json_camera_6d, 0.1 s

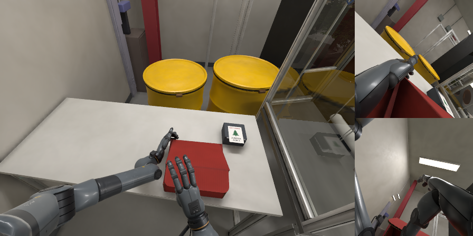R -10 193 538, -39 -53 75, -7 -80 -60, 96, tips 17 -37 106, 32 130 106, 6 131 107, -20 130 104. L 15 123 817, 97 -10 22, 24 65 -72, 0, tips 67 -95 79, 27 -81 104, 6 -85 111, -16 -78 105. Base. Head 7 46. Camera 768, 0 -70 -72
{"right": {"position": [-0.010, 0.193, 0.538], "rotation": [-0.918, 0.282, -0.277, -0.066, -0.800, -0.596], "gripper": 0.096, "thumb": [0.017, -0.037, 0.106], "index": [0.032, 0.130, 0.106], "middle": [0.006, 0.131, 0.107], "ring": [-0.020, 0.130, 0.104]}, "left": {"position": [0.015, 0.123, 0.817], "rotation": [0.070, -0.749, -0.658, 0.235, 0.654, -0.719], "gripper": 0.000, "thumb": [0.067, -0.095, 0.079], "index": [0.027, -0.081, 0.104], "middle": [0.006, -0.085, 0.111], "ring": [-0.016, -0.078, 0.105]}, "base": [0.000, 0.000, 0.000], "head": [0.119, 0.800]}

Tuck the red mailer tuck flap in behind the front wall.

{"right": {"position": [-0.010, 0.190, 0.537], "rotation": [-0.919, 0.286, -0.272, -0.068, -0.793, -0.605], "gripper": 0.096, "thumb": [0.017, -0.037, 0.105], "index": [0.032, 0.130, 0.106], "middle": [0.006, 0.131, 0.107], "ring": [-0.021, 0.130, 0.104]}, "left": {"position": [0.015, 0.124, 0.817], "rotation": [0.070, -0.750, -0.658, 0.235, 0.653, -0.720], "gripper": 0.000, "thumb": [0.066, -0.095, 0.079], "index": [0.027, -0.081, 0.105], "middle": [0.006, -0.085, 0.111], "ring": [-0.016, -0.078, 0.106]}, "base": [0.000, 0.000, 0.000], "head": [0.119, 0.800]}
